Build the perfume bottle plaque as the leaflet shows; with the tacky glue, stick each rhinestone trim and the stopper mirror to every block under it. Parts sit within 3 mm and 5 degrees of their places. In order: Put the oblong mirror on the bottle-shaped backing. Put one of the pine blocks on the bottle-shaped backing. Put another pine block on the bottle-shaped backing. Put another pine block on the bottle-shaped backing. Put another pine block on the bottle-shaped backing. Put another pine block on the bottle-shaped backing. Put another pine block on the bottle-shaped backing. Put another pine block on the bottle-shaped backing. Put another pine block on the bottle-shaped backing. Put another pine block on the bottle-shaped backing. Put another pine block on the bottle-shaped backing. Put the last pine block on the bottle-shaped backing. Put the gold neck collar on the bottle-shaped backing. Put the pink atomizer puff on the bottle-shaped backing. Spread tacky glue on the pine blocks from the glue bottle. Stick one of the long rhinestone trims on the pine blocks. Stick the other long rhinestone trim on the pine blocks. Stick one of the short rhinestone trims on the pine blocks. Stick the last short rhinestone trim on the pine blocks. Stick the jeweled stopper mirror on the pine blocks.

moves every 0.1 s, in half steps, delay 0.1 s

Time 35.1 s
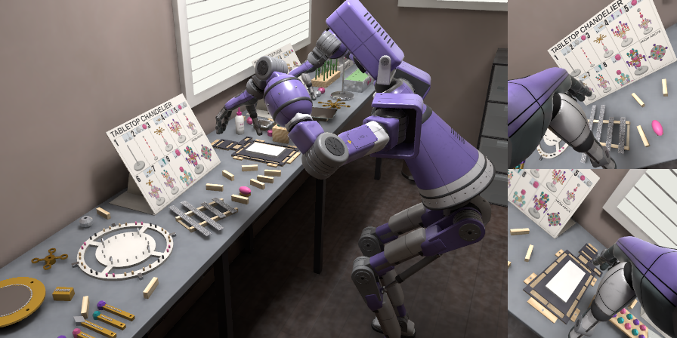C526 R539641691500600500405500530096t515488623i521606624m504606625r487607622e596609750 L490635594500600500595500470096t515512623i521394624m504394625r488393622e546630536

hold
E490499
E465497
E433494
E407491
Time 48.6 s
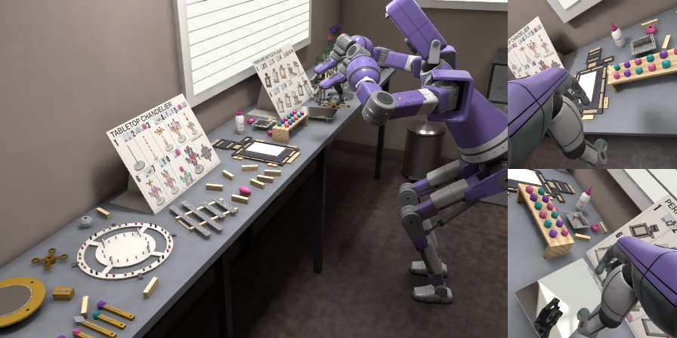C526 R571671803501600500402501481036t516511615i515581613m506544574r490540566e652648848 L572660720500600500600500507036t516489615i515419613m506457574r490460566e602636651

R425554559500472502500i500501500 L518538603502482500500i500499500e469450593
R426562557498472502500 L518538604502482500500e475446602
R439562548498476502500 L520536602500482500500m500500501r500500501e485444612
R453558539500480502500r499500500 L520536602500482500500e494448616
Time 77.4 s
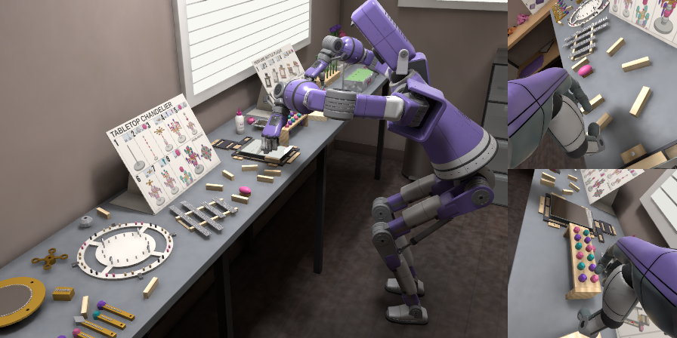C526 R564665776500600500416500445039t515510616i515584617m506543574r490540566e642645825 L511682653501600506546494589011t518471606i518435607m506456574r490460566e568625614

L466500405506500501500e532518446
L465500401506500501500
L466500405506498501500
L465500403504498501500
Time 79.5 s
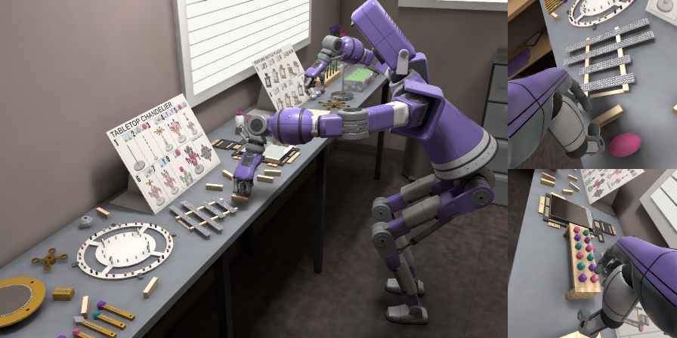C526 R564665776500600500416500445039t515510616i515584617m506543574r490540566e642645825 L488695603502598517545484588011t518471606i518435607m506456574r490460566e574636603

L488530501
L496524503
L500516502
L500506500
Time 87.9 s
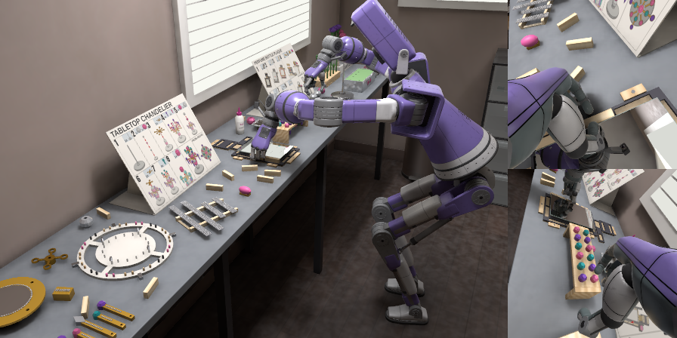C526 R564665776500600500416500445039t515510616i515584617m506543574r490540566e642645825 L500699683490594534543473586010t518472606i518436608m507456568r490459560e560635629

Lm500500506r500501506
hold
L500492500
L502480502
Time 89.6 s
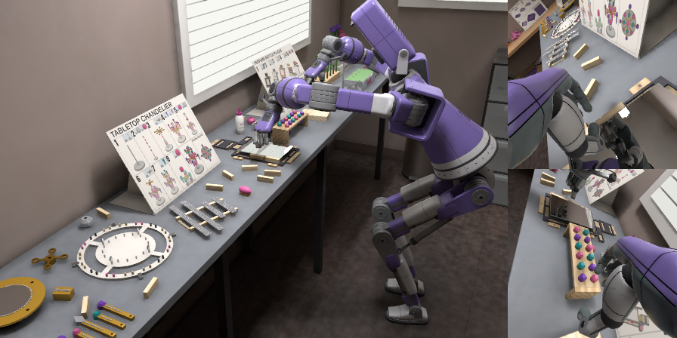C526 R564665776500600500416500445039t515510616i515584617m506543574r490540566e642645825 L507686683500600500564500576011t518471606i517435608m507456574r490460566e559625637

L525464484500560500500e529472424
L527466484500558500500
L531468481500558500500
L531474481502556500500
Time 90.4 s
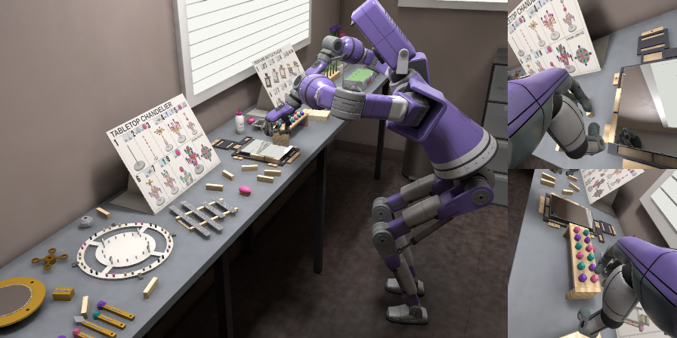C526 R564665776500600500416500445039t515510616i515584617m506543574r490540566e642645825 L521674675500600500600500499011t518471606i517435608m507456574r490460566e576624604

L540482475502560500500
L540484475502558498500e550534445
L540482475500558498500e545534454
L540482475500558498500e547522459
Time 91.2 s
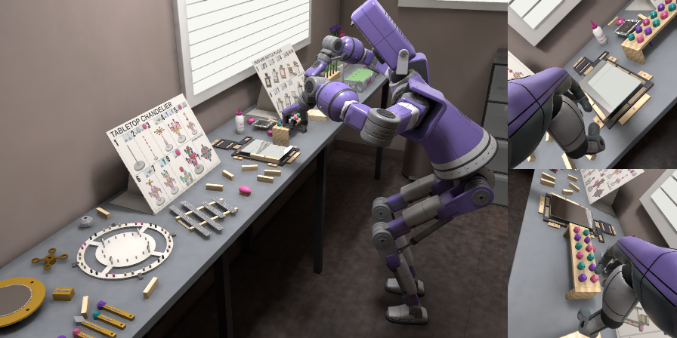C526 R564665775500600500416500445039t515510616i515584617m506543574r490540566e642645825 L538666664499600501564501423011t518471606i517435608m507456574r490460566e595634586

L516492488500526498500
hold
hold
hold
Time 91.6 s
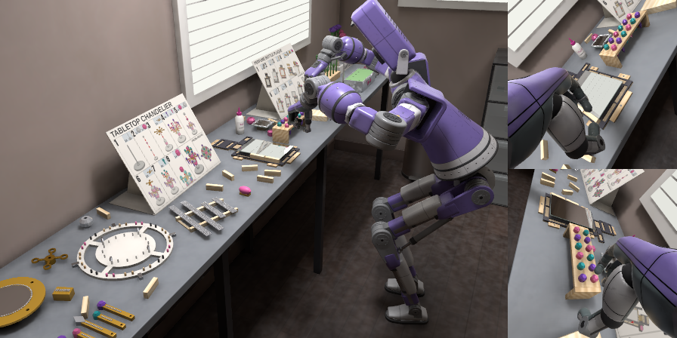C526 R564665776500600500416500445039t515510616i515584617m506543574r490540566e642645825 L540665663499600501555501416011t518471606i517435608m507456574r490460566e596634585

B500499495
B500499482
B501498464
B501497449
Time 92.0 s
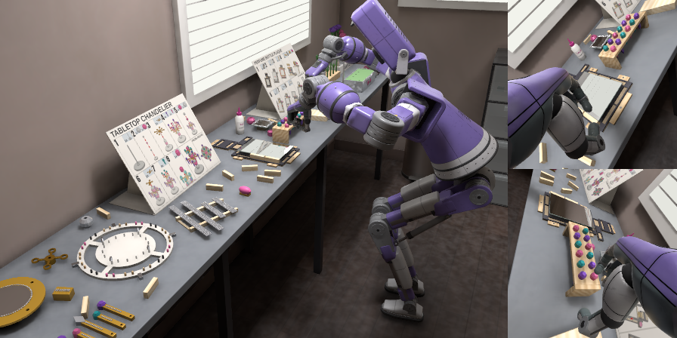C526 R567665779500600500415500448039t515510616i515584617m506543574r490540566e649645827 L539665668500600501552501414011t518471606i517435608m507456574r490460566e590634589

B501497441
B501497441
B501497445
B501497458
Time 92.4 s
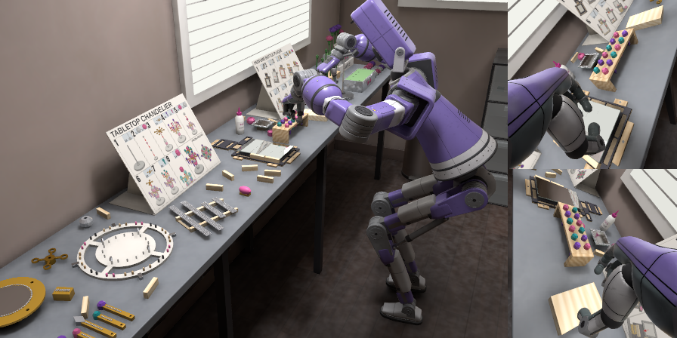C526 R585665799500600500406500466039t515510616i515584617m506543574r490540566e672645829 L536665695500600500534500406011t518471606i517435608m507456574r490460566e573634606

B501499477
hold
hold
hold
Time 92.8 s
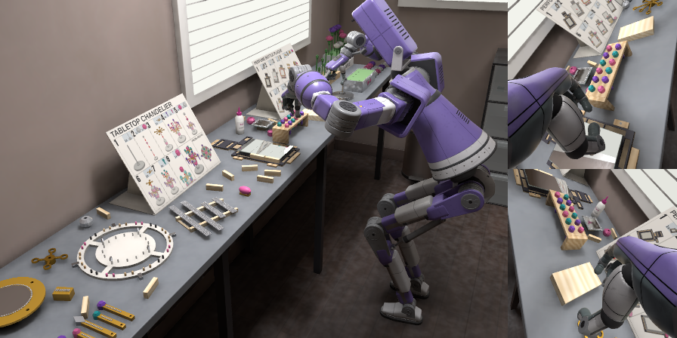C526 R589665803500600500405500469039t515510616i515584617m506543574r490540566e677645829 L536665701500600500530500405011t518471606i517435608m507456574r490460566e569634610

hold
hold
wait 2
Lt500503504i499496505
Lt500513514i497484515
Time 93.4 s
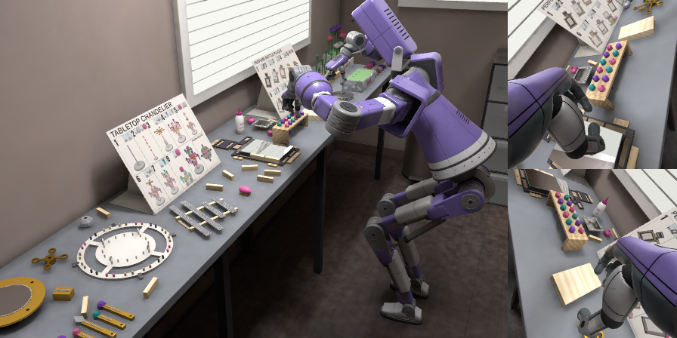C526 R589665802500600500405500469039t515510616i515584617m506543574r490540566e677645829 L536665700500600500531500405014t518473609i517432612m507456574r490460566e569634610

Lt501525518i498469516
Lt500533512i499466508
Lt498528503
Lt497516498
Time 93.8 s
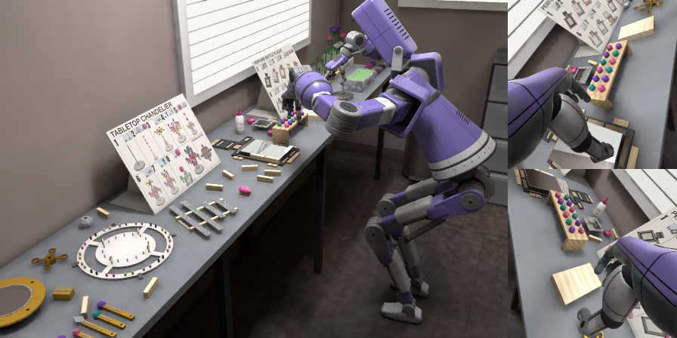C526 R589665802500600500405500469039t515510616i515584617m506543574r490540566e677645829 L536665700500600500531500405067t517509624i515396624m507456574r490460566e569634610

hold
hold
Li500499500
L499500503t499492502i500507502
L487506523500498500500t500489502i500510502
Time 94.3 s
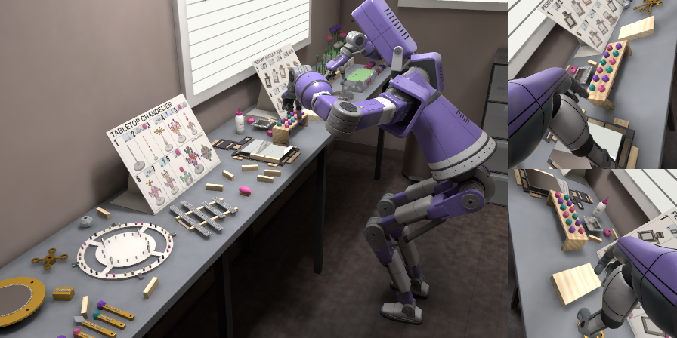C526 R589665802500600500405500469039t515510616i515584617m506543574r490540566e677645829 L536665700500600500531500405071t515512623i515394624m507456574r490460566e569634610

L473512548500494500500i500512501
L460518570500490500500i500506499
L452522581500488500500t500496500
L450522587500488500500i500500499e452480577
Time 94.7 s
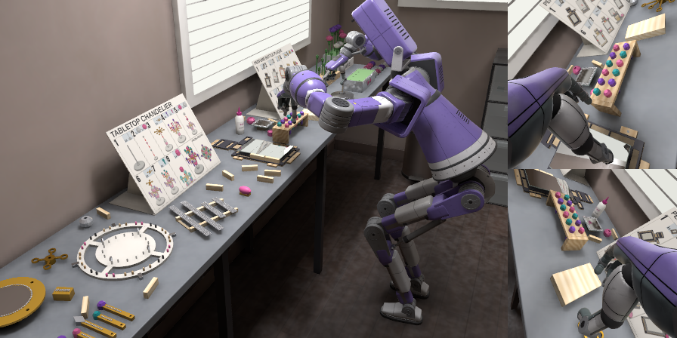C526 R589665802500600500405500469039t515510616i515584617m506543574r490540566e677645829 L528669714501600500537500407052t515500625i515410626m507456574r490460566e560632622

L450522587501488502500i500501500
L450520587501488502500t500493500i500507500m500500497r500499498
L453522587501488502500t500501500i500501500m499500500r500500501
L461524590501486502500t500500499i500498500r500500501
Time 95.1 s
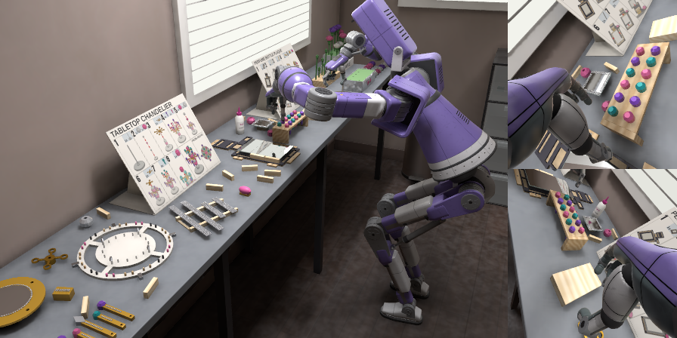C526 R589665803500600500405500469039t515510616i515584617m506543574r490540566e677645829 L518673730501600500544499410046t515496625i515413626m507456573r490459565e551629640

L470526594501486502500t500502500
L489526596501484502500e483494592
L508528597501482502500i500499500e490490589
L518530596501480502500
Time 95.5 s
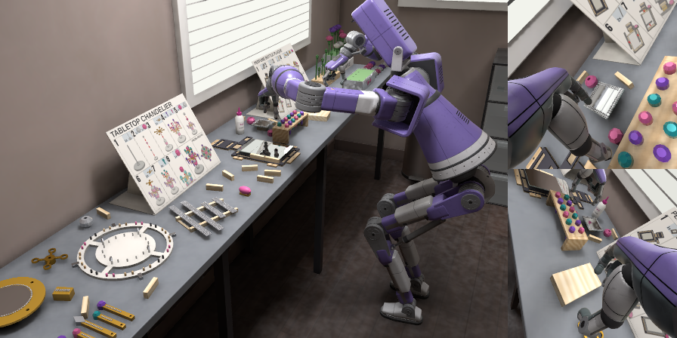C526 R589665802500600500405500469039t515510616i515584617m506543574r490540566e677645829 L514679753501600500555499416049t515497625i515410626m506456574r490460566e547628661

L519534594501480502500
L511534582501482502500
L501534567501486502500
L494522537501492502500
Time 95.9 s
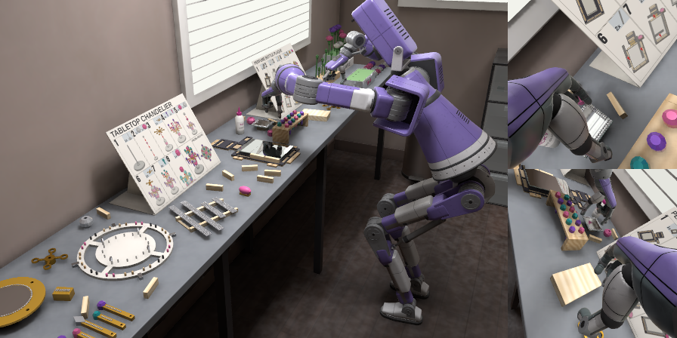C526 R589665803500600500405500469039t515510616i515584617m506543574r490540566e677645829 L517686771501600500565499424049t515497625i515409626m506456574r490460566e547631679

L498508514
hold
hold
hold
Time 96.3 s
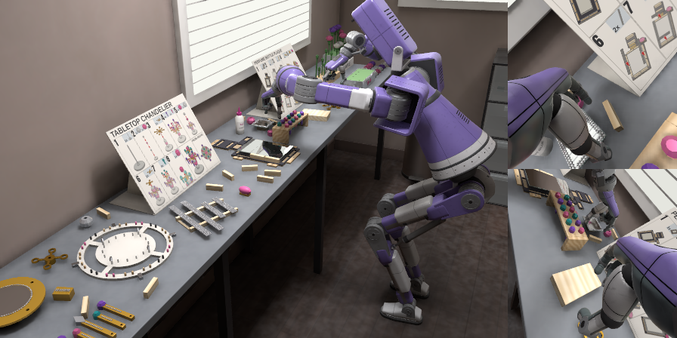C526 R589665802500600500405500469039t515510616i515584617m506543574r490540566e677645829 L516687773500600500566500425049t515497625i515409626m506456574r490460566e547632681

hold
L497500499
L496500497
hold
hold
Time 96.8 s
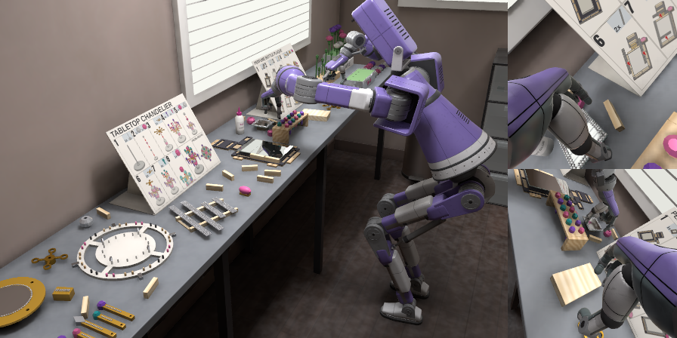C526 R589665802500600500405500469039t515510616i515584617m506543574r490540566e677645829 L516687772500600500566500425049t515497625i515409626m506456574r490460566e547632680

hold
L503516523
L504530543
L504536538e509514543
L501534524
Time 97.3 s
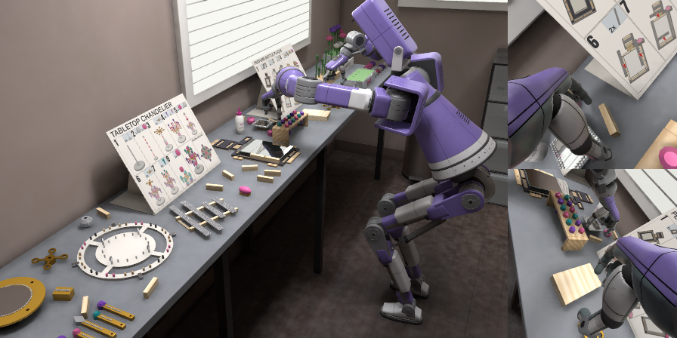C526 R589665803500600500405500469039t515510616i515584617m506543574r490540566e677645829 L517692779500600500566500425049t515497625i515409626m506456574r490460566e549635687

L501532511
L502530504
L501518502
hold
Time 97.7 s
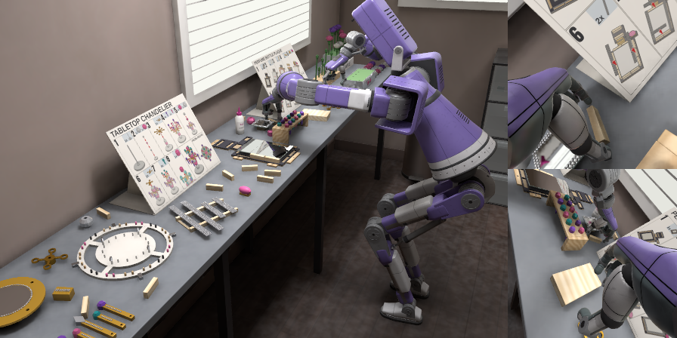C526 R589665802500600500405500469039t515510616i515584617m506543574r490540566e677645829 L517698780500600500566500425049t515497625i515409626m506456574r490460566e549638689

hold
Lt500499500i500502500
Lt500497500i500504500
Li500504500
Lt500497500i500504500
Lt500497500i500504500
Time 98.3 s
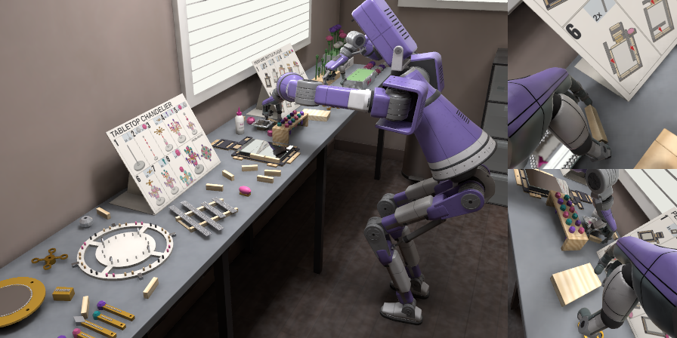C526 R589665802500600500405500469039t515510616i515584617m506543574r490540566e677645829 L517698780500600500566500425044t515494625i515414626m506456574r490460566e549638689

Lt500497500i500504500
Lt500497500i500504500
Lt500497500i500505500
Lt500497500i500505500
Lt500501500i500501500
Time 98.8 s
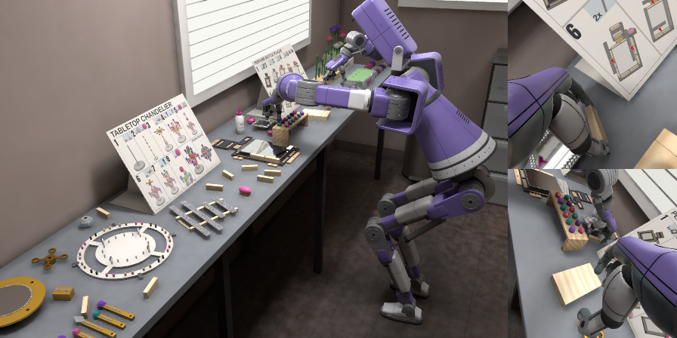C526 R589665802500600500405500469039t515510616i515584617m506543574r490540566e677645829 L517698780500600500566500425040t515492625i515419626m506456574r490460566e549638689

Lt500496500i500505500m501500499r500500499
Lt500493500i500506500m501500497r500500497
Li501507499
Lt501492499i501507499m500500497r500500497
Lm500500497r500500497
Lm500500497
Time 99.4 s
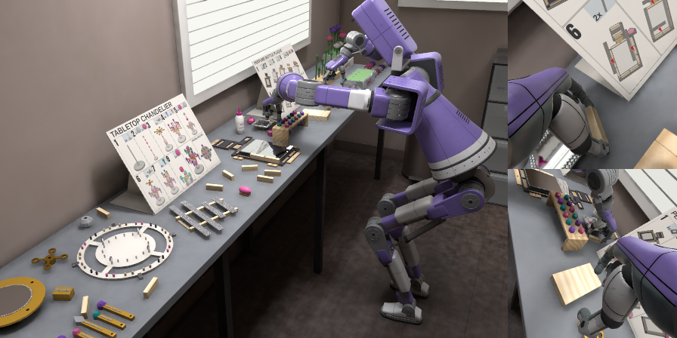C526 R589665802500600500405500469039t515510616i515584617m506543574r490540566e677645829 L517698780500600500566500425038t515491624i515420625m506456571r490460562e549638689

Lt500492500m500500497r500500497
hold
L500490500m500500497r500499498
L499478498
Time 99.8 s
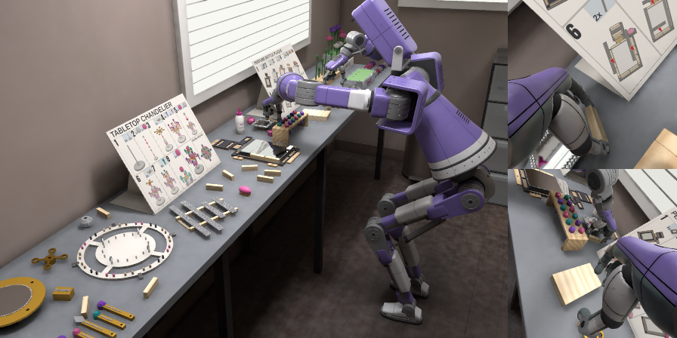C526 R589665802500600500405500469039t515510616i515584617m506543574r490540566e677645829 L517698780500600500566500425038t515491624i515420625m507456567r490459559e549637689

L500454496498496501500
L499432489496494502500m500499499r500499499
L501412479495490503500e504444491
L500404466491484505500e509434482
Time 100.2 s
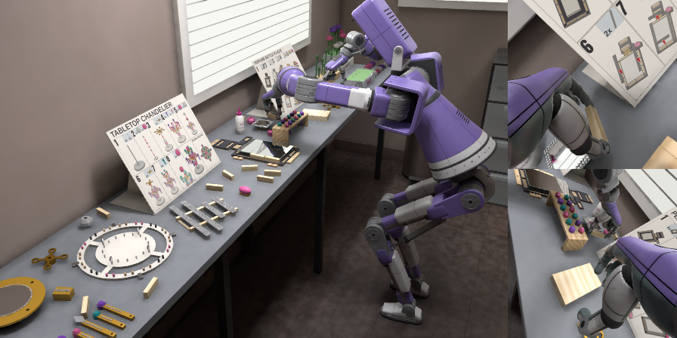C526 R589665803500600500405500469039t515510616i515584617m506543574r490540566e677645829 L517686779499600498569499427038t515491624i515420625m507456565r490458558e549629687

L501418441489480506500e505442461
L502440416489480506500e500452439
L500466396489480506500e497464425
L500488392490482503500e500472417
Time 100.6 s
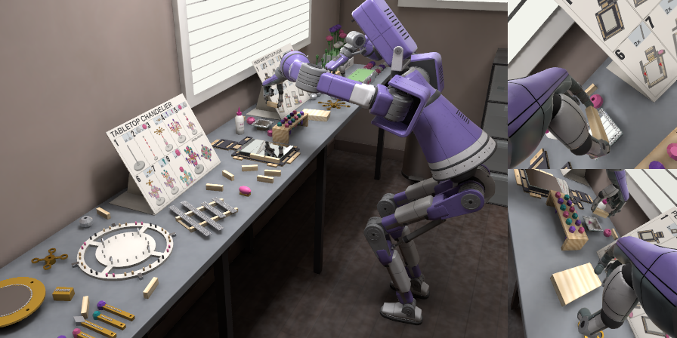C526 R589665803500600500405500469039t515510616i515584617m506543574r490540566e677645829 L517670764495600491578498438038t515491624i515420625m507455565r490458558e550619675

L500500387490482503500
L500504387490482503500
L500510387488482504500
L500520392488484504500e502522422
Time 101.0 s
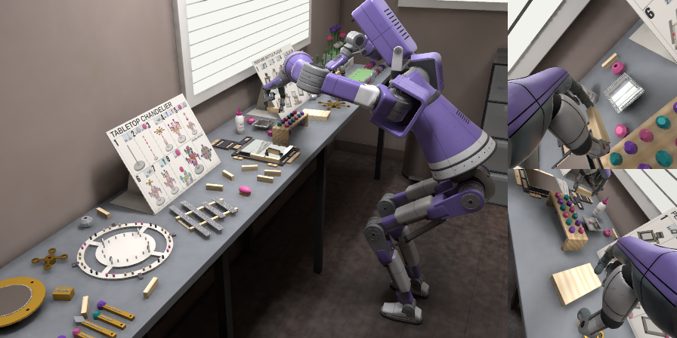C526 R589665802500600500405500469039t515510616i515584617m506543574r490540566e677645829 L517670739494599484586497449038t515491624i515420625m507455565r490458558e550617657

L501548410492490502500
L499578428496494500500
L499584451
L502574470
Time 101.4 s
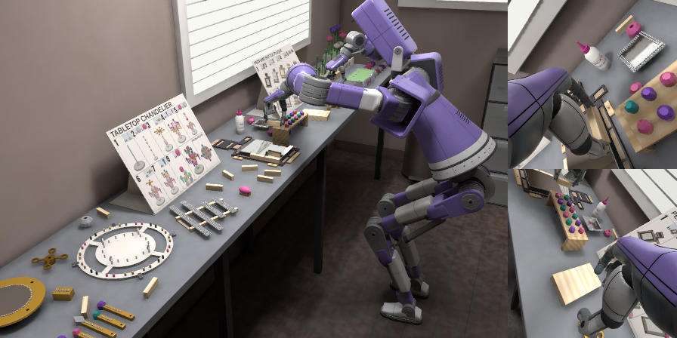C526 R589665802500600500405500469039t515510616i515584617m506543574r490540566e677645829 L517682721493598480589497455038t515491624i515420625m507455565r490458558e550626644

L502542486
hold
L500502500
hold
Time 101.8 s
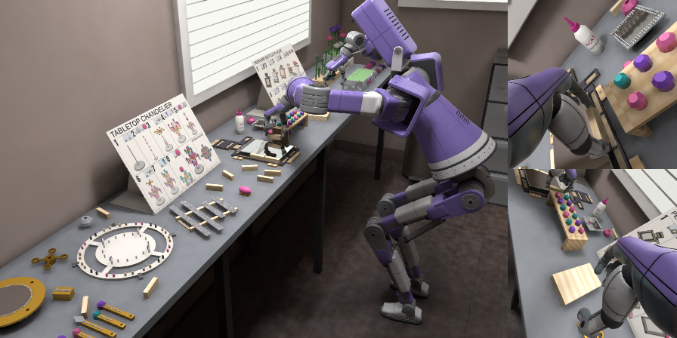C526 R589665803500600500405500469039t515510616i515584617m506543574r490540566e677645829 L517690718494598479589496455038t515491624i515420625m507455565r490458558e550628642

hold
L501504502494502505500
L502508504485502510500e494490528
L502510504480502510500e492490533
L499508503481502512500e493492535
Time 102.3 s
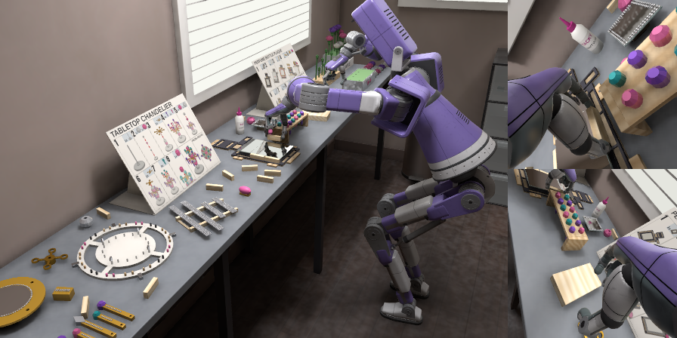C526 R589665803500600500405500469039t515510616i515584617m506543574r490540566e677645829 L517691718488595471589497454038t515491624i515420625m507455565r490458558e549627647

L501512502488502508500
L500514500493500504500
L499512498
L499508498
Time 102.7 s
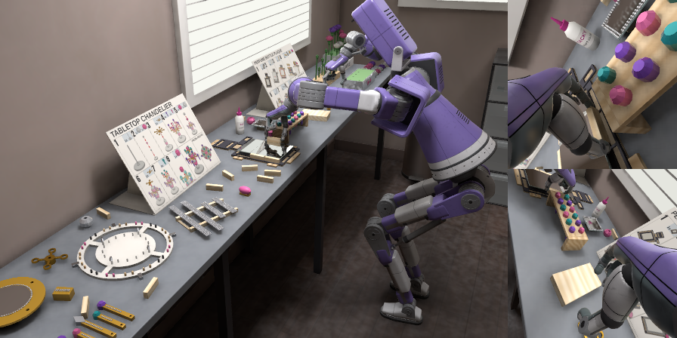C526 R589665802500600500405500469039t515510616i515584617m506543574r490540566e677645829 L517693718484592465589498454038t515491624i515420625m507455565r490458558e548627651

hold
L500502500
hold
hold
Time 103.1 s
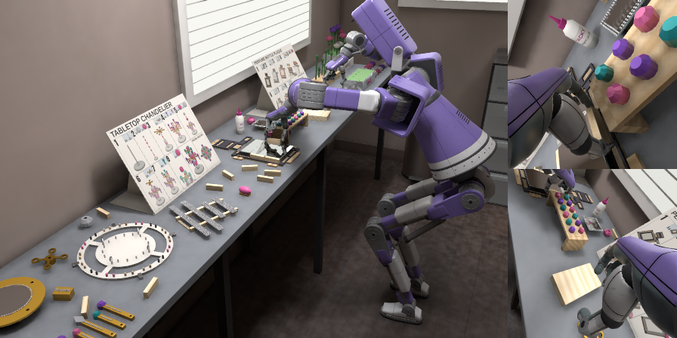C526 R589665802500600500405500469039t515510616i515584617m506543574r490540566e677645829 L517694718484592465589498454038t515491624i515420625m507455565r490458558e548628650

L500502500
L499504498
L499506498498500501500
L500506500496500502500
L500504500
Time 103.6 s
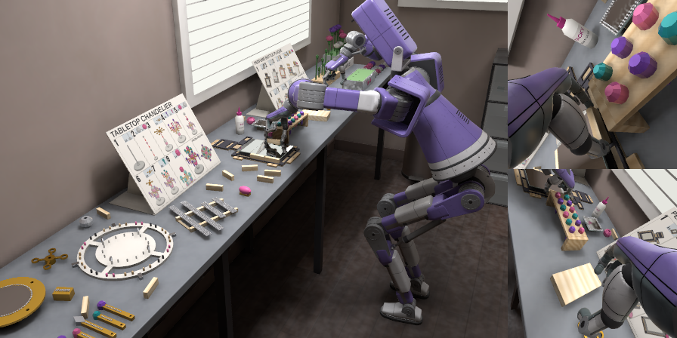C526 R589665802500600500405500469039t515510616i515584617m506543574r490540566e677645829 L517695718484592464589498454038t515491624i515420625m507455565r490458558e548628651

L500504500
L498502501
hold
L498500501501500502500
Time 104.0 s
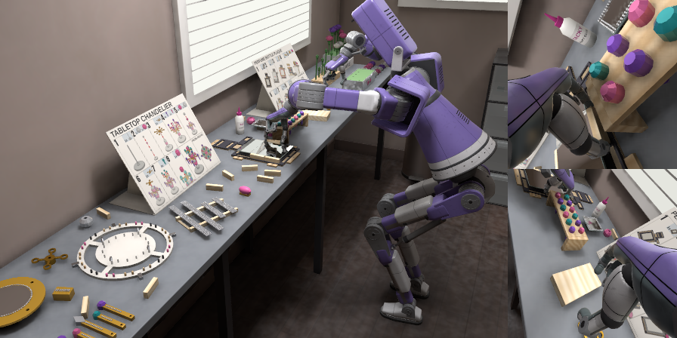C526 R589665802500600500405500469039t515510616i515584617m506543574r490540566e677645829 L516696718484592463589498454038t515491624i515420625m507455565r490458558e548628651

L500502500502500504500
L502502499505500504500
L502502499506500503500
L500500500508500498500
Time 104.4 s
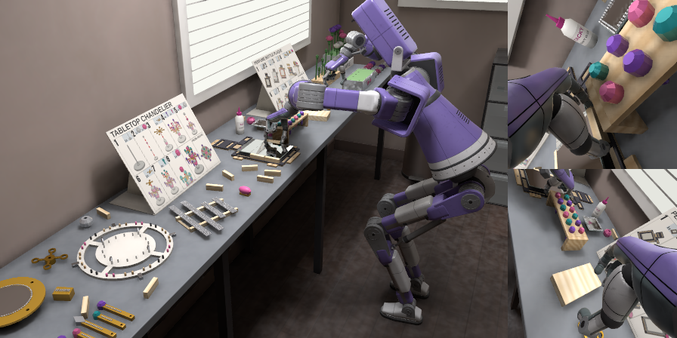C526 R589665802500600500405500469039t515510616i515584617m506543574r490540566e677645829 L517696718481592466589501454038t515491624i515420625m507455565r490458558e548629650

L499498498511500494500
L498500496512500494500
L498500496514500493500
L497500495514500493500
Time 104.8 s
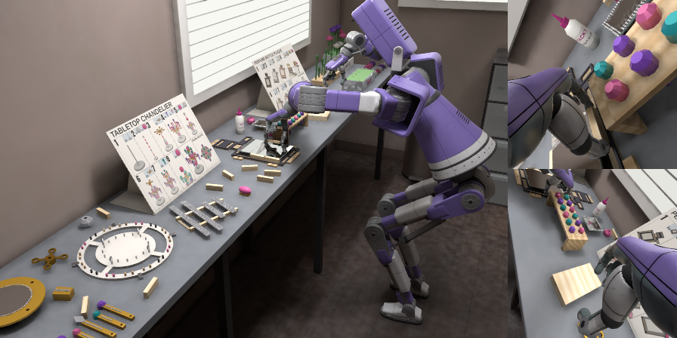C526 R589665802500600500405500469039t515510616i515584617m506543574r490540566e677645829 L516696718485596475589501455038t515491624i515420625m507455565r490458558e549630645

L497502495514500493500
hold
L500500500504500498500
hold
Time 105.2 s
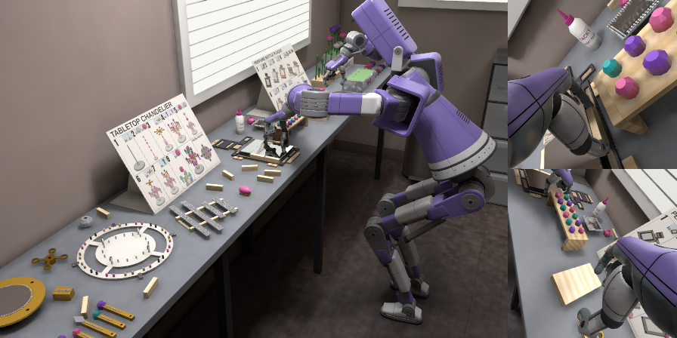C526 R589665802500600500405500469039t515510616i515584617m506543574r490540566e677645829 L516696717489597481589501455038t515491624i515420625m507455565r490458558e550632641

hold
Lt501494500i500505500
Lt500498500i500502500
L499500498t500501500i500499500
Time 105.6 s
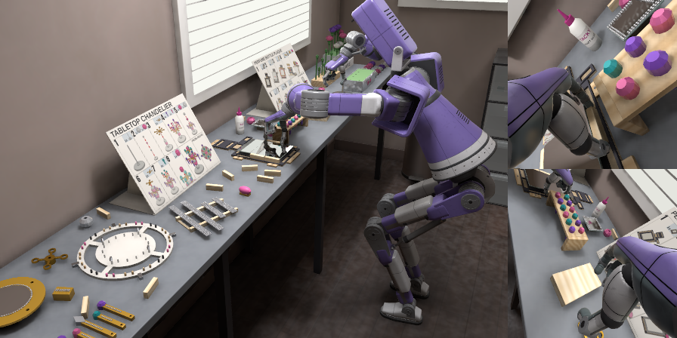C526 R589665802500600500405500469039t515510616i515584617m506543574r490540566e677645829 L516696717489598481589501455038t515491624i515420625m507455565r490458558e550632641

Lt500501500i500499500
Lt500502500i500498500
Lt500503500i500498500
Lt500505500i500493500m500500501r500500501
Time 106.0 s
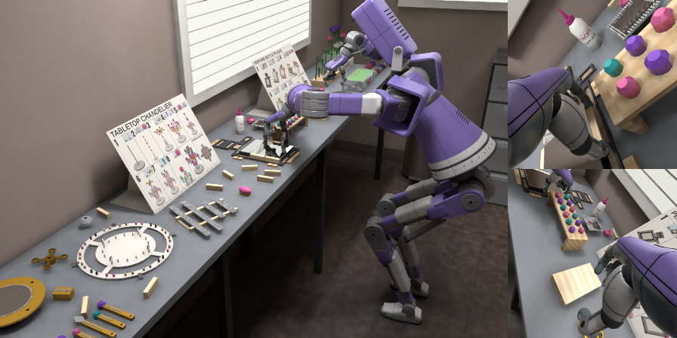C526 R589665802500600500405500469039t515510616i515584617m506543574r490540566e677645829 L516696717489598481589501455041t515493624i515418625m507455565r490458558e550632641

Lt500503500m500501505r500501504
Lt500501500m500500506r500501505
Lt500499500m500500506r500501505
Lm500501505r500501504
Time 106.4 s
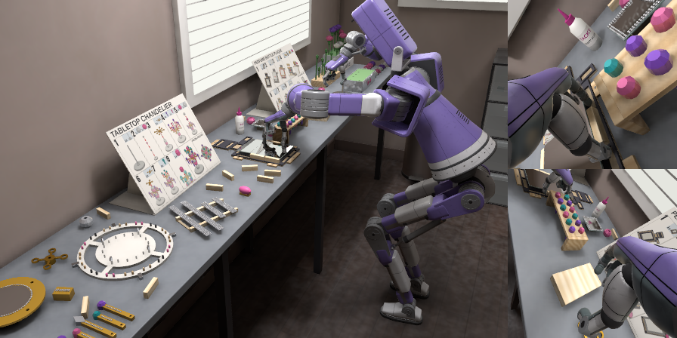C526 R589665802500600500405500469039t515510616i515584617m506543574r490540566e677645829 L516696717489598481589501455047t515496624i515411625m507456570r490459562e550632641

Lr500501503
L500498500e500494500
L500486500r500500501e503488501
L500474500e504484498
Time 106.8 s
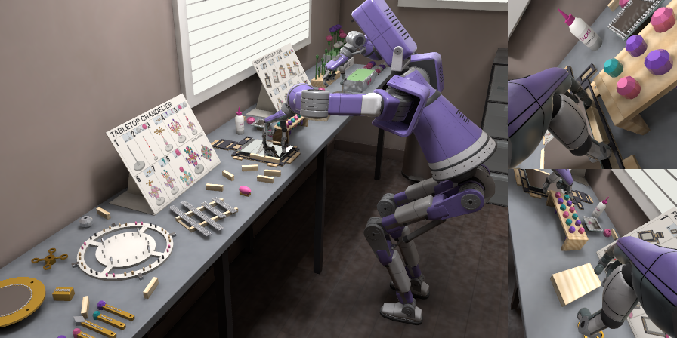C526 R589665802500600500405500469039t515510616i515584617m506543574r490540566e677645829 L516696717489598481589501455046t515495624i515411625m507457574r490460565e550630641

L503474492507502496500
L502476483516502492500
L504478473526502484500
L502482470527500484500
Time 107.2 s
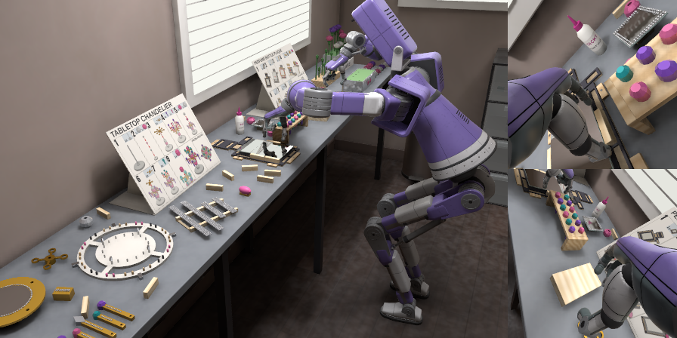C526 R589665802500600500405500469039t515510616i515584617m506543574r490540566e677645829 L517690714495600492589501454046t515495624i515411625m507457574r490460566e554631632

L502488481519500488500
hold
L500500500
hold
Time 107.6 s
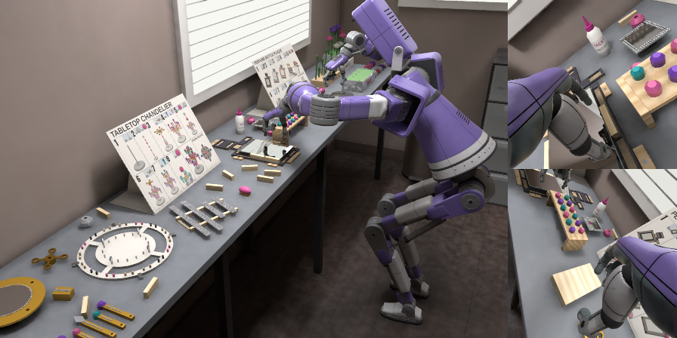C526 R589665803500600500405500469039t515510616i515584617m506543574r490540566e677645829 L517688712500600500589500454046t515495624i515411625m507457574r490460566e556632627

hold
hold
L512478494500518500500
L526456484500538500500
L535442477500550500500
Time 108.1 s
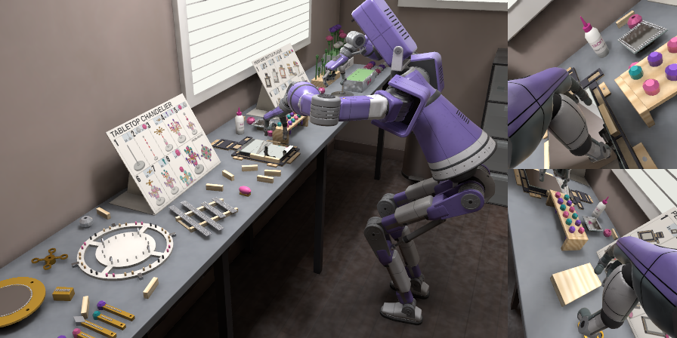C526 R588665803500600500405500469039t515510616i515584617m506543574r490540566e677645829 L519685711500600500584500445046t515495624i515411625m507457574r490460566e559632622

L545440474500556500500
L551438472500560500500
L551442469500558500500
L551450472501554497500
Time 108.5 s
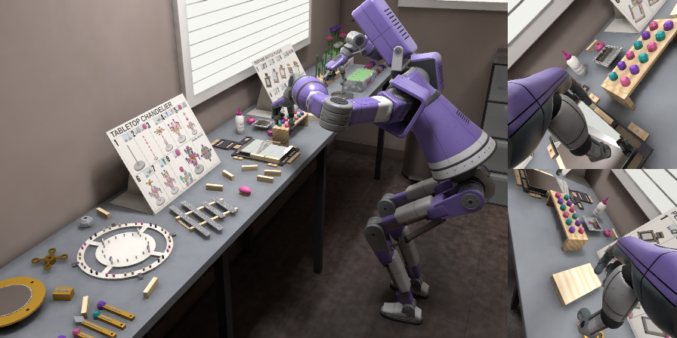C526 R589665802500600500405500469039t515510616i515584617m506543574r490540566e677645829 L529672705499600500554501416046t515495624i515411625m507457574r490460566e567633613

L543460475501546497500e517512480
L524476485499526498500e505510493
hold
hold
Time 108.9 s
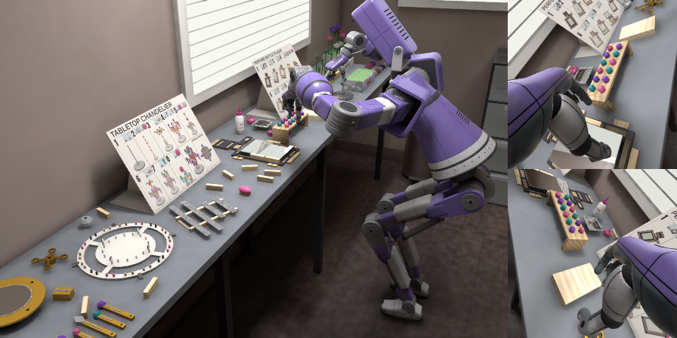C526 R589665802500600500405500469039t515510616i515584617m506543574r490540566e677645829 L537665701499600501530501405046t515495624i515411625m507457574r490460566e569634610

L500502500
hold
L500500500500500500500
B501502496
B504507485
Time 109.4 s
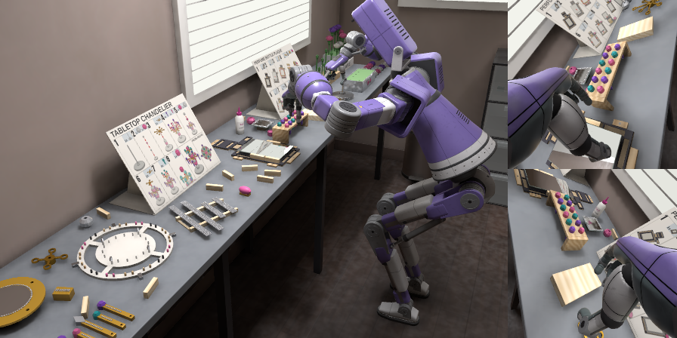C526 R589665803500600500405500469039t515510616i515584617m506543574r490540566e677645829 L537665701500600500530500405046t515495624i515411625m507457574r490460566e568634611

B509513468
B514519453
B517524442
B519527435
